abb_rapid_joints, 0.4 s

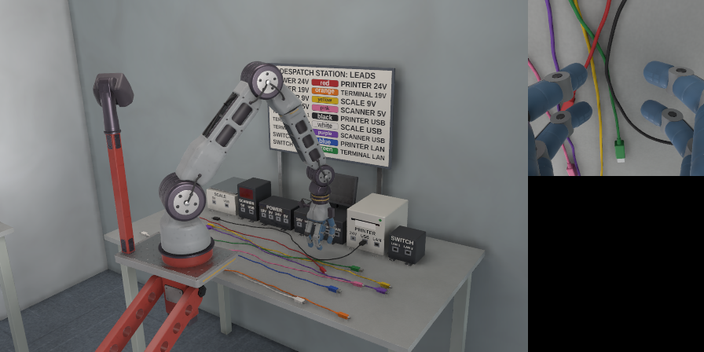R joints 37 35 121 1 25 -32, 642 -279 872, 0 1 -100, 99 -11 0, 44, tips 18 -30 146, 18 30 147, -18 30 147, -18 -30 147. Torso joints 441. Base. Camera -838 -1025 1661, 80 52 -31, 54 -84 -4
MoveAbsJ [36.9,34.6,120.5,0.9,25.2,-31.6], vmax, fine, tool0;
g_MoveTo 43.8;
Set_thumb [18.4,-29.8,146.4];
Set_index [18.4,29.9,146.5];
Set_middle [-18.4,29.7,146.9];
Set_ring [-18.4,-29.6,146.6];
Set_torso [441.0];
Set_base [0.0,0.0,0.0];

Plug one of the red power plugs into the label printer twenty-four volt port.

MoveAbsJ [34.9,33.1,125.9,0.3,21.0,-3.2], vmax, fine, tool0;
g_MoveTo 43.6;
Set_thumb [18.4,-29.9,146.4];
Set_index [18.4,29.4,146.5];
Set_middle [-18.4,29.3,146.8];
Set_ring [-18.4,-29.8,146.5];
Set_base [-0.1,-0.3,0.0];
